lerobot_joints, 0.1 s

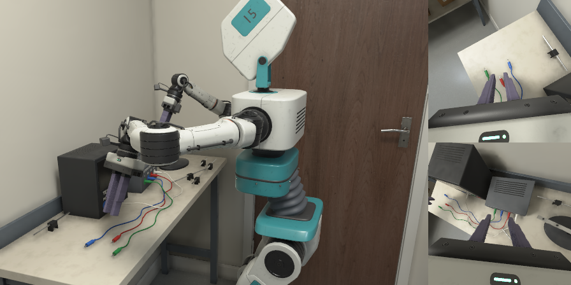R joints 75 24 -48 89 -103 98 39, 541 -50 222, 19 40 -89, 35 -88 -32, 50. L joints 98 74 -101 120 70 -99 122, 402 432 109, 9 39 -91, 97 -23 0, 24. Torso joints 328. Base. Camera -253 1155 561, 39 -89 -25, -91 -41 1
{"right_j1.pos": 75.0, "right_j2.pos": 23.6, "right_j3.pos": -48.5, "right_j4.pos": 89.5, "right_j5.pos": -102.8, "right_j6.pos": 97.9, "right_j7.pos": 38.6, "right_grip.pos": 39, "left_j1.pos": 98.3, "left_j2.pos": 73.6, "left_j3.pos": -100.8, "left_j4.pos": 120.1, "left_j5.pos": 70.4, "left_j6.pos": -99.3, "left_j7.pos": 122.2, "left_grip.pos": 18, "t1.pos": 327.9, "forward.pos": 0.0, "left.pos": 0.0, "turn_left.pos": 0.0}

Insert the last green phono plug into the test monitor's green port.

{"right_j1.pos": 74.6, "right_j2.pos": 23.7, "right_j3.pos": -48.6, "right_j4.pos": 89.7, "right_j5.pos": -103.0, "right_j6.pos": 97.6, "right_j7.pos": 38.6, "right_grip.pos": 39, "left_j1.pos": 98.1, "left_j2.pos": 77.6, "left_j3.pos": -101.7, "left_j4.pos": 117.7, "left_j5.pos": 71.0, "left_j6.pos": -101.2, "left_j7.pos": 128.0, "left_grip.pos": 18, "t1.pos": 331.4, "forward.pos": 0.0, "left.pos": 0.0, "turn_left.pos": 0.0}
